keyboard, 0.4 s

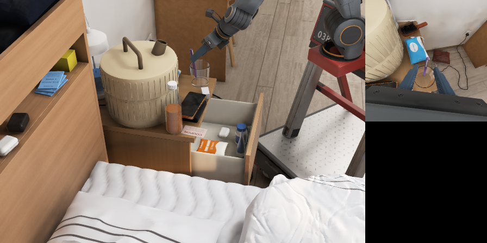R 31 957 1650, -52 77 37, 59 0 81, 50. Camera 1638, -2 62 79, 100 3 0

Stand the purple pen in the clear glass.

> d23 r56 s16
